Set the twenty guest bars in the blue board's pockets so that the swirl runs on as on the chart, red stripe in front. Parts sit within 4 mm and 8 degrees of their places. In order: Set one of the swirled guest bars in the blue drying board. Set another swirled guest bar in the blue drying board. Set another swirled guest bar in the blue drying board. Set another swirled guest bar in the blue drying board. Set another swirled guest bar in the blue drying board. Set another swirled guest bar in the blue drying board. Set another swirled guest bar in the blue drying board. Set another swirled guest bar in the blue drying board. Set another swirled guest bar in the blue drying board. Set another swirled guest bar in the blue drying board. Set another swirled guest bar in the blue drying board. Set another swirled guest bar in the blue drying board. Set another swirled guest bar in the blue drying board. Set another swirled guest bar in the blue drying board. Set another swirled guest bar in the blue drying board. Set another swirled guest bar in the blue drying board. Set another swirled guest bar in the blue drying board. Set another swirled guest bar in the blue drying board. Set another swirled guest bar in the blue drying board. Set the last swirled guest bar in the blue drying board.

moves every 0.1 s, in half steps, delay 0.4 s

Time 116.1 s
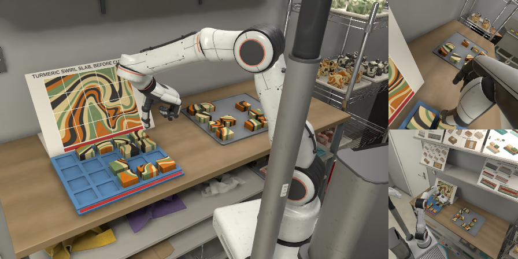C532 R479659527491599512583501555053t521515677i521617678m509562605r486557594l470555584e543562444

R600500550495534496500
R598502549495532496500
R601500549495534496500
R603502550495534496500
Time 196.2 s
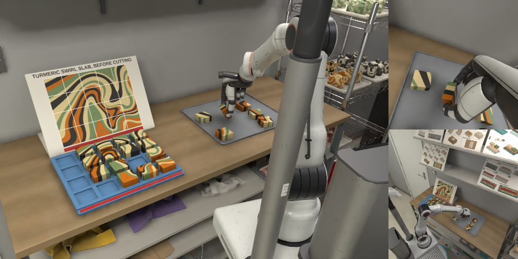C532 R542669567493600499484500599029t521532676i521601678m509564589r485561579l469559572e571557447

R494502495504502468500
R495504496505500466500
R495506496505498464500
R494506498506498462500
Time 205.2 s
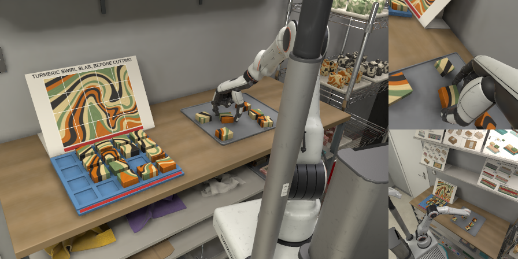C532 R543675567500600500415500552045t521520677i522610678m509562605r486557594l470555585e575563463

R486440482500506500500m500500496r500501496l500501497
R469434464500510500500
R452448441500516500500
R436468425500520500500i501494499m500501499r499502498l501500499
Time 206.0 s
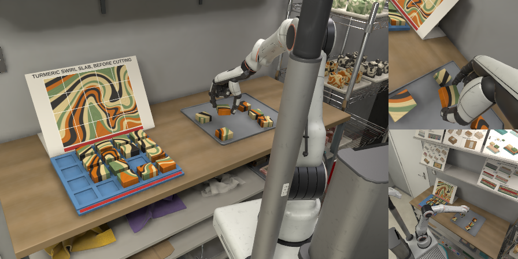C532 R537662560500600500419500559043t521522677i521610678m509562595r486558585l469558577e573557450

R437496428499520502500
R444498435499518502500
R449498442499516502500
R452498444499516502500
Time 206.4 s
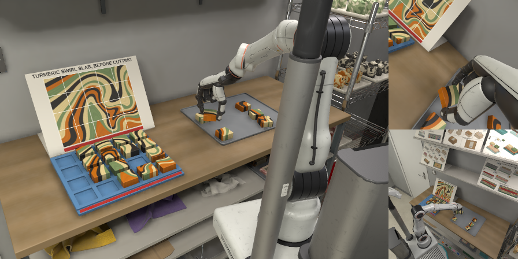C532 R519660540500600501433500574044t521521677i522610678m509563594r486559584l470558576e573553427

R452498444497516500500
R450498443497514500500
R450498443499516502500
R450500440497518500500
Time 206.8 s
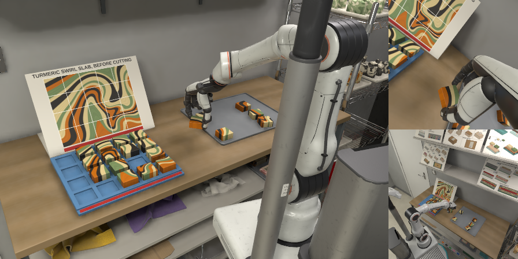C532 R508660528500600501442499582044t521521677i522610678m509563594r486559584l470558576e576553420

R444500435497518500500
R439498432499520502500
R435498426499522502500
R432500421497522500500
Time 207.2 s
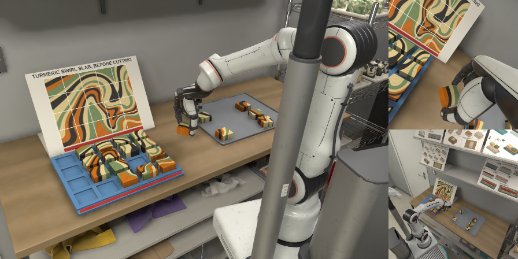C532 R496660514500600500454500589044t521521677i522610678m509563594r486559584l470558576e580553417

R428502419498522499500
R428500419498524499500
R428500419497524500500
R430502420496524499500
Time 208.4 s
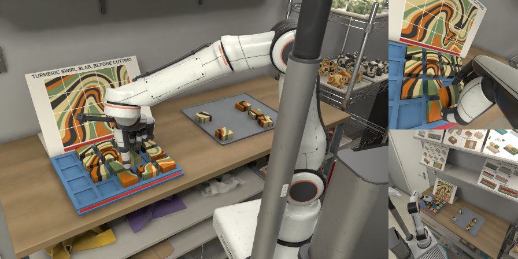C532 R450660462500600501506499600044t521521677i522610678m509563594r486559584l470558576e547557422

R492510491496502502500
hold
hold
hold
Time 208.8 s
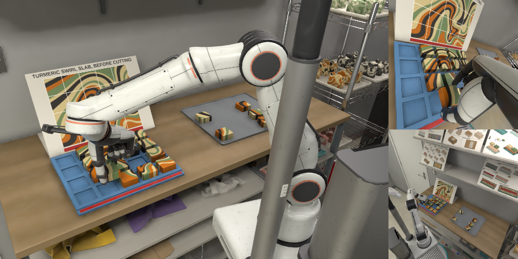C532 R440662451500600501517498598044t521521677i522610678m509563594r486559584l470558576e537562420

hold
hold
R503498502
hold
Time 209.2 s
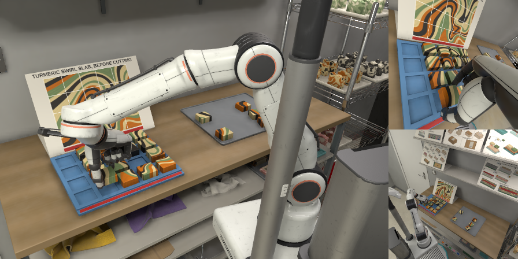C532 R439664449500600500518500598044t521521677i522610678m509563594r486559584l470558576e535562420

hold
R500520500
R501540498
R502542497
R503528500
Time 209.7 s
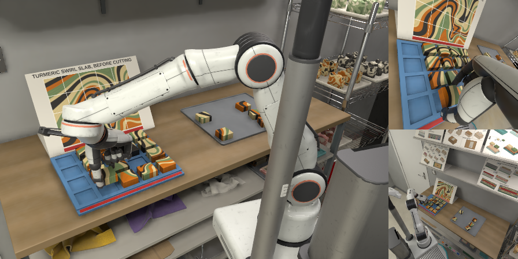C532 R439664450500600500518500598044t521521677i522610678m509563594r486559584l470558576e536562420

R503518500
R503510500
hold
R502500501
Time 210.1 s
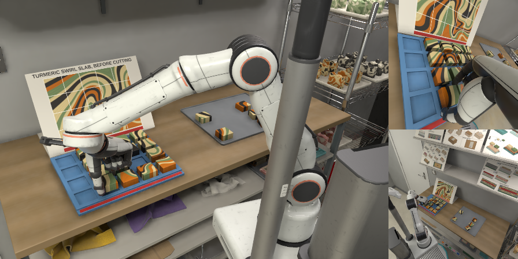C532 R439671449500600500518500598044t521521677i522610678m509563594r486559583l470558576e533564420

hold
Rt501506499i500495500
Rt501504499i500497500
Rt500502500i500499500
Rt499500500i500501500l500500501
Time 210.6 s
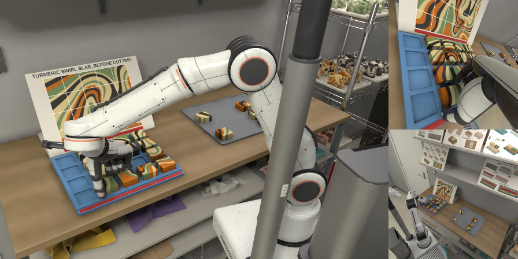C532 R439673449500600500518500598044t521521677i522610678m509563594r486559583l470558576e532564420

Rt499499500i500502500l500500501
Rt500498500i500503500l501500500
Rt500498500i500503500l501500499
Rt500498500i500503500
Ri500503500
R503498500
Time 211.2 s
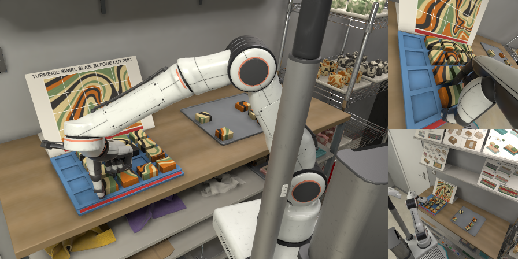C532 R439673449500600500518500598047t521519677i521611678m509563594r486560583l469558577e532564420

R503482500
R505462504500500500500t500497500i500504500m500500501r500500501l500500501
R522444517t500498500i500503500m500499505r500498504l501498503
R543442532500502500500m500499508r500497505l501498505
R566454549500506500500m500499508r500497505l501499506
R578474559500506500500m500500505r500499504
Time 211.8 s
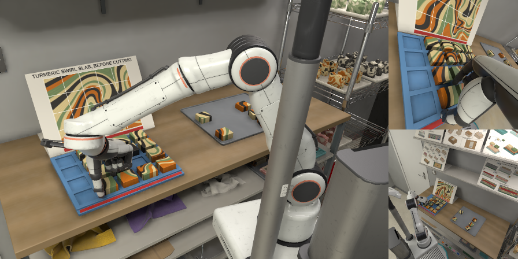C532 R439669449500600500518500598051t521517677i521615678m509563594r486559583l469558576e534563420

R586486565501506498500m500500503r500500503
R588492566501506498500r500500503l500500502
R588498566501508498500r500501502
R589500565501508498500r500501502
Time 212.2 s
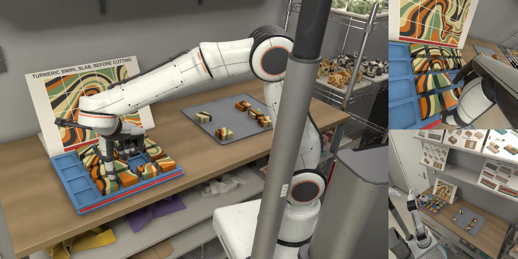C532 R452660459499600500521501598053t521515677i521617678m509562604r486556590l470556583e547557422

R589500565501506498500
R586498565501506498500
R588498566502508497500
R588500566502508497500
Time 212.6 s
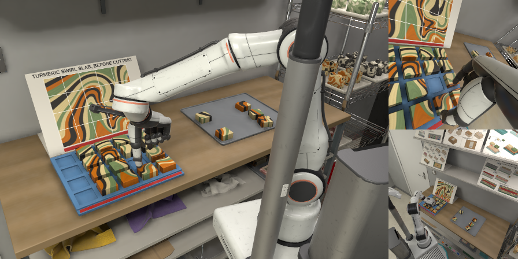C532 R469659472499600499525501597053t521515677i521617678m509562605r486557593l469556585e558555424

R588500566503506500500
R591500566503506500500
R589498565504508498500
R588498566502508497500
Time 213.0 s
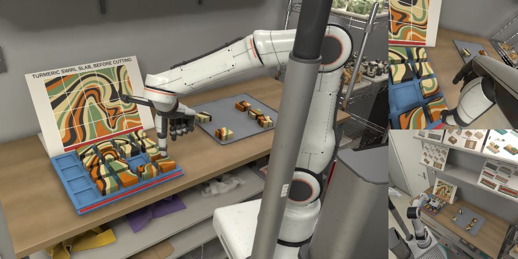C532 R490659488499600499530501595053t521515677i521617678m509562605r486557594l469556585e574553422

R588500566502508497500
R586500565504506498500
R586500565504506498500
R586498565504508498500
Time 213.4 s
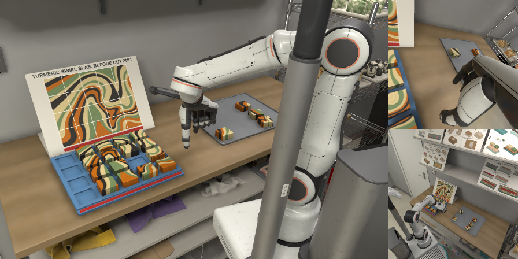C532 R509659502499600499534502594053t521515677i521617678m509562605r486557594l469556585e582553417

R588498566504508498500
R588498566504506498500
R586500565504506498500
R585500567502508497500
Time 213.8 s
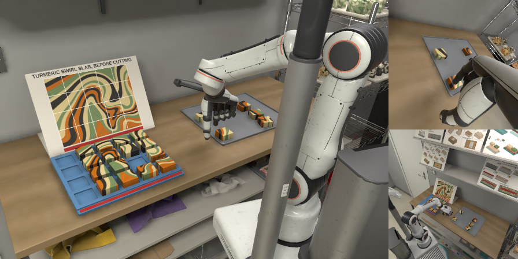C532 R528659517499600499539502592053t521515677i521617678m509562605r486557594l469556585e583554413

R587498568502508497500
R587498568504508498500
R588498566504508498500
R588500566504506498500
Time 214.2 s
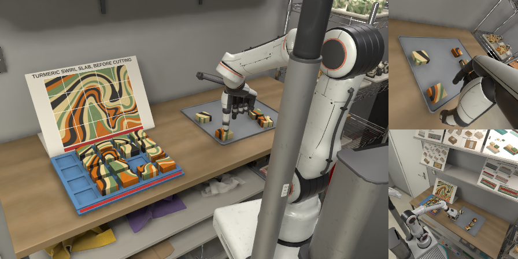C532 R547659531499600498543502590053t521515677i521617678m509562605r486557594l469556585e579553414

R587504568504506498500
R586508565502508497500
R580516560502506497500
R569524552504506498500
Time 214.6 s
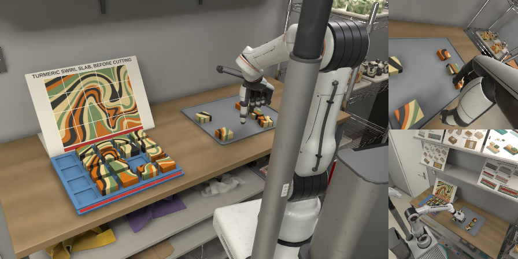C532 R563659544499600499546502589053t521515677i521617678m509562605r486557594l469556585e576553419

R546530535
R524528518
R510518507
hold
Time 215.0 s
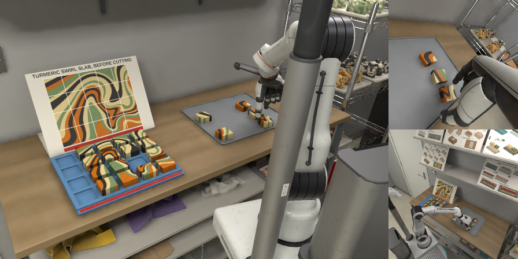C532 R581662557499600498550502587053t521515677i521617678m509562605r486557594l469556585e574554431

hold
hold
hold
hold
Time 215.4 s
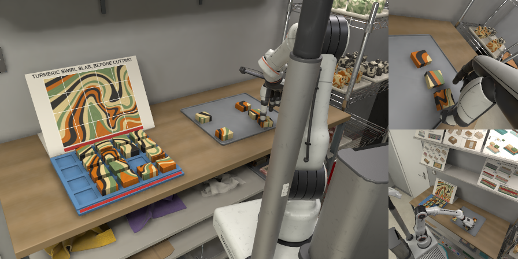C532 R586667561499600500551501586053t521515677i521617678m509562605r486557594l469556585e575555438

R500498497
hold
hold
hold
R498518499500502500500
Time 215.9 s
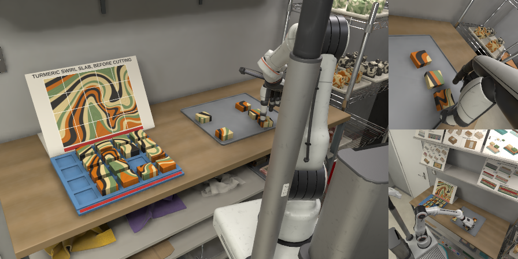C532 R586667561500600500551500586053t521515677i521617678m509562605r486557594l469556585e575555438

R497536498500504500500t501503500i500497500
R497538498t501505500i500495500
R498526499i500495500
R501516498t500504500i500495500
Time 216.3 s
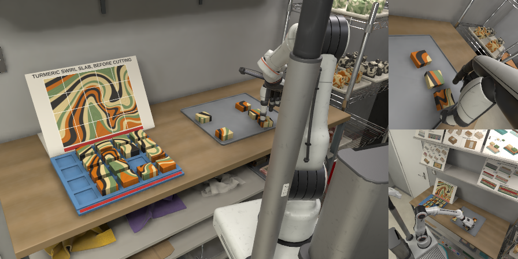C532 R586667561500600500551500586053t521515677i521617678m509562605r486557594l469556585e575555438

R501508498t500504500i500495500
Rt500499500i500501500
Rt500503500i500498500m500500499r500500499l501500499
Rt500505500i500496500m500500496r500500496l501500496
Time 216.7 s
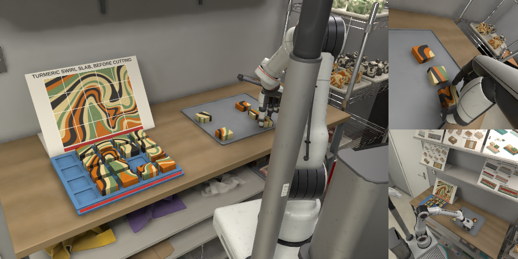C532 R585675561500600500553500585045t522520677i521612678m509562605r486557594l469556585e574555443

Ri500494500m500500495
R500496500t500505500m500500495r500500496l501501496
R500480500t500506499i501494499m500500495r500500496l501501496
R497458498500498500500m500500496r500501496
R481440486500490500500m500501496r500501497l500501497
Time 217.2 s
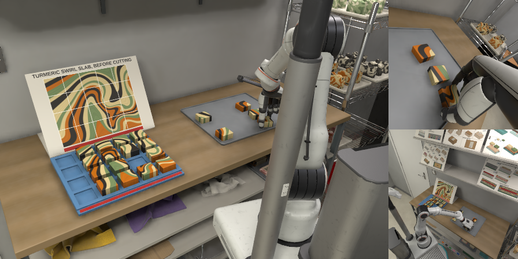C532 R585676561500600500553500585044t522521677i521610678m509562601r486557590l470556582e574555443

R459436472500482500500
R431448456500470500500r499502498
R410470443500460500500
R402486437499456502500
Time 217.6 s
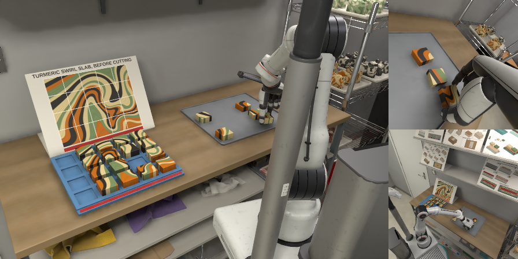C532 R585670561500600500552500586043t521521677i522610678m509562596r486557586l470557578e574555440

R401494435499456502500
R398498436498456503500
R400500437498456503500
R401500438498454503500
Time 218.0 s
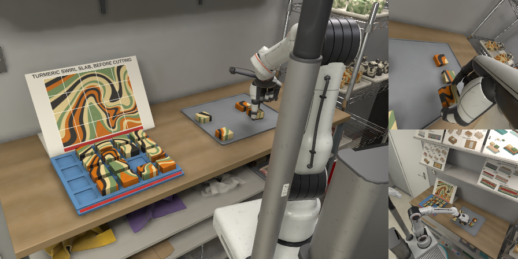C532 R569660550501600501529499596044t521521676i522610678m509563594r486559584l469558576e575553425

R400502437498454503500
R400500437498456503500
R400500437496456505500
R398500436496456505500
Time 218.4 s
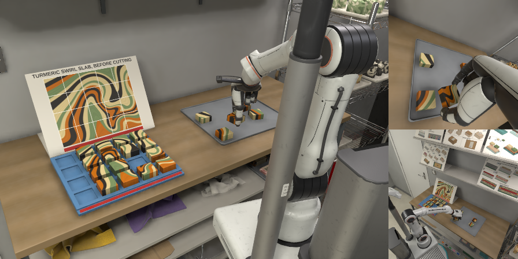C532 R544660535502600501492499600044t521521676i522610678m509563594r486559584l469558576e578554411

R398502436498456503500
R400500437498456503500
R398500436496454505500
R398498436496454505500
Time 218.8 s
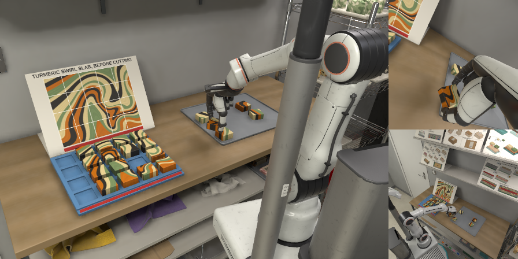C532 R525660523501600501464499593044t521521676i522610678m509563594r486559584l469558576e581554408

R398500436495454504500
R400500437495456504500
R398500436496456505500
R401500435496456505500
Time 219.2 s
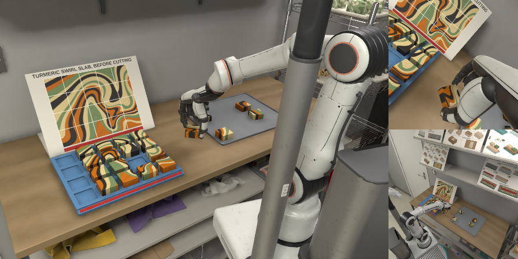C532 R503660510502600502435500576044t521521676i522610678m509563594r486559584l469558576e583554410

R401502435496456505500
R408506443496460505500t502505500
R422510451498466503500
R443514462498474503500
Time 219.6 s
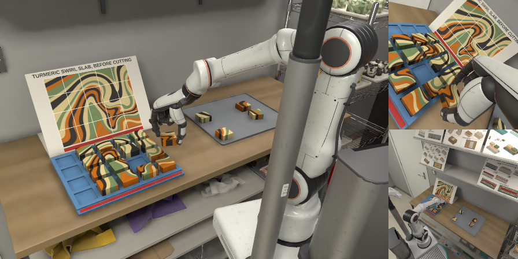C532 R478660494502600501411501546044t521521676i522610678m509563594r486559584l469558576e578553419

R465516476496484505500
R486512489
R498504496498498503500
Rt499506499i500495500
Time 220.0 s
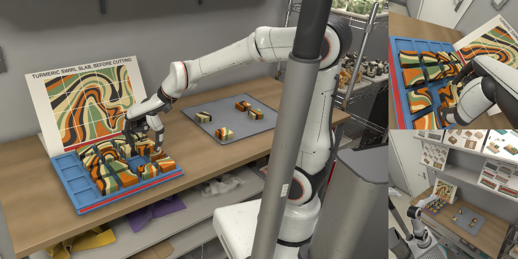C532 R461663484502600501402502522044t523521677i522610678m509563594r486559584l469558576e569553426

hold
R502502501
R500518503500498503500
R499534504502496501500
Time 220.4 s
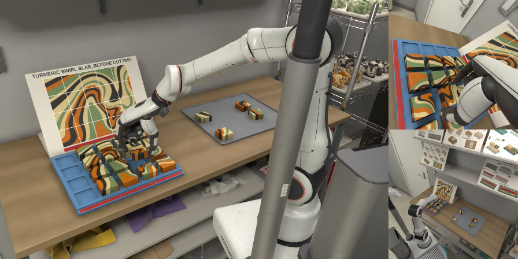C532 R458664482501600500402501518044t523521677i522610678m509563594r486559584l469558576e567554427

R500538503
R502530501
R503518500
R503510500
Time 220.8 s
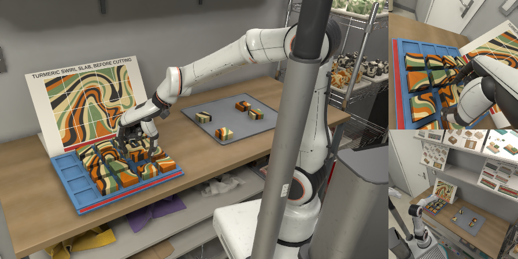C532 R458667482500600500401500517044t522522676i521610678m509563594r486559584l469558576e566554428

hold
hold
Rt500504500i500496500
Rt500501500i500499500
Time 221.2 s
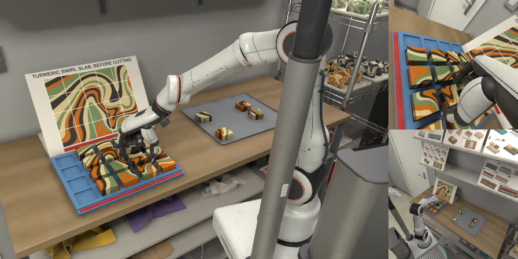C532 R458673483500600500401500516044t522521676i521610678m509563594r486559584l469558576e563554431

Rt500499500i500501500
R503500500498500499500t500499500i500502500
Rt500499500i500503500
Rt500498500i500503500
Ri500503500
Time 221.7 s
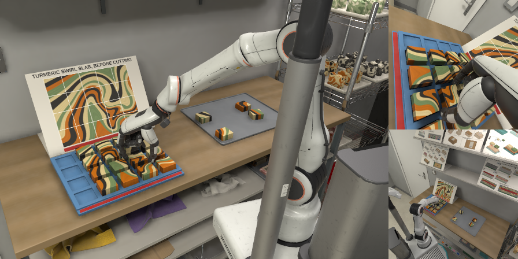C532 R458673483499600500401499516045t522520676i521610678m509563594r486559584l469558576e563554431

Ri500503500
R503498500
R503482500i500502500
R506460502t500498500i500503500m500500501r500500501
R522444517500502500500t500497500m500499505r500498504l500499502
R545442536t500498500m500499508r500498507
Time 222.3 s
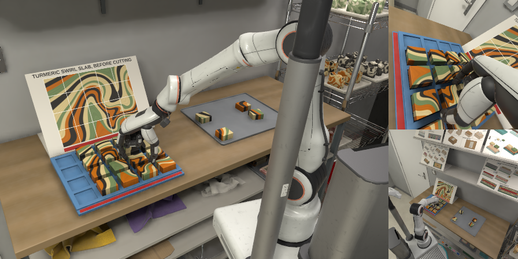C532 R458673483500600500401500516049t522518676i521613678m509563594r486559584l469558576e563554431

R568454553500504500500m500500507r500499506l500499502
R583472562498508499500m500500505r500501504l500500502
R588488566500508497500m500500503r500500503l500500502
R588496569500506497500l501500502
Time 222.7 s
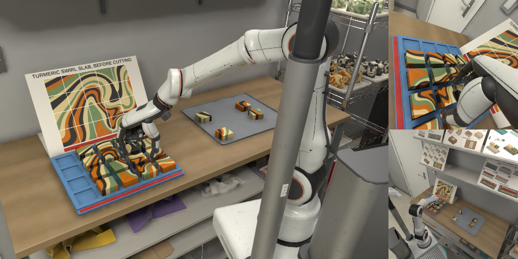C532 R460666484500600500401500517052t522516676i521616678m509562596r486558585l469558577e567554428

R588498569500506497500l501500502
R590500570500508497500r500500501l500500502
R591502569500508497500l500500502
R591502569500508497500
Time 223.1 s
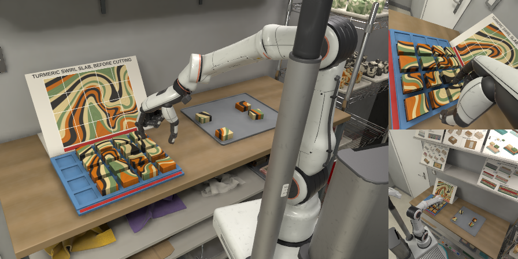C532 R476659497499600500402499521053t522515676i521617678m509562604r486557592l469557580e573553424

R590500570501508498500l501499501
R590500570502506497500l501499501
R590500570501506496500l501499501
R590500570500508497500
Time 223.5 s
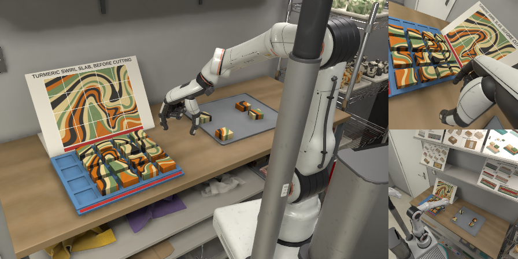C532 R498659514499600499404499527053t522515676i521617678m509562605r486557594l469557583e573553426

R590502567500508497500l500500501
R590502567500508497500
R588500569501506498500
R590500570501506498500
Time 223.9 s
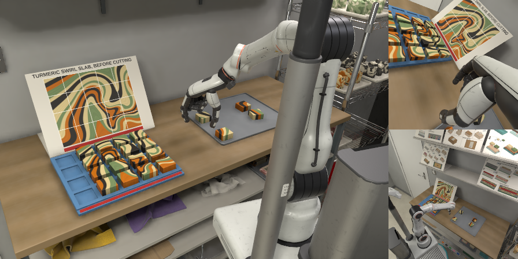C532 R517659529499600500405499532053t522515676i521617678m509562605r486557594l470556584e573554432

R588500569500508497500
R588500569500508497500
R588500569502508497500
R588500566501508498500
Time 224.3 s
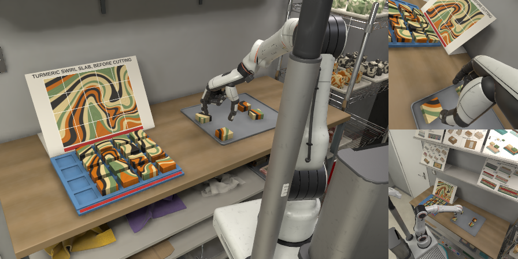C532 R533659542499600500407499536053t522515676i521617678m509562605r486557594l470556585e574555440

R588502566501508498500
R587508568501506498500
R579518562501506498500
R569526552501506498500
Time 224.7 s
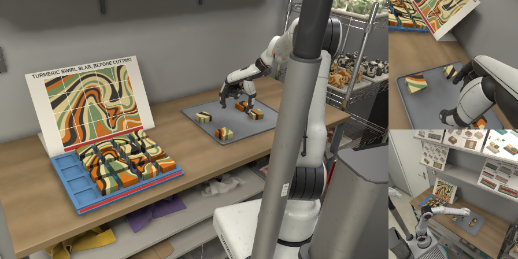C532 R553659557499600499409500541053t522515676i521617678m509562605r486557594l470556585e577558452

R546530532
R522530517504502498500
R506518505
hold
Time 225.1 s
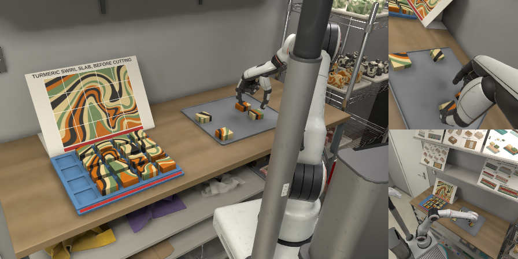C532 R571661572499600499411500546053t522515676i521617678m509562605r486557594l470556585e584565466

hold
hold
hold
hold
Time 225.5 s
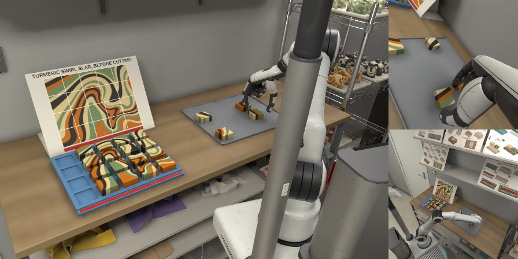C532 R578668577499600499412500547053t522515676i521617678m509562605r486557594l470556585e587569471

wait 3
R496512495
R496526492t500503500i500497500
R498530493t500506500i500495500
R500524497i500495500
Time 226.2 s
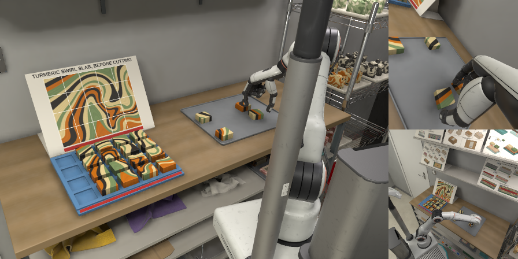C532 R578667577500600500412500548053t522515676i521617678m509562605r486557594l470556585e587569471

R500516497500502500500t499505500i500495500
R500506497t499504500i500500501
R501500498t500499500
Rt501502500i501495500m500500499r500500498l501500499
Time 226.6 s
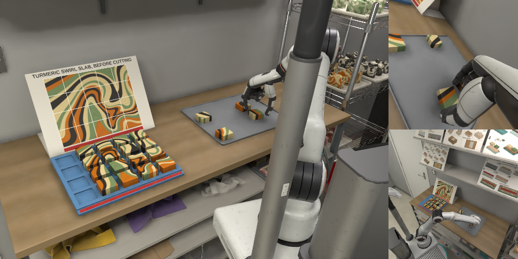C532 R577673576500600500412500547047t522519676i521613678m509562605r486557594l470556585e587570472

Rt501504500m500500496r500500496l501500496
Rt500506500i500493499m500500495r500500496
R500496497m500500495r500500496l501500496
R500480497m500500496r500500496l500501496
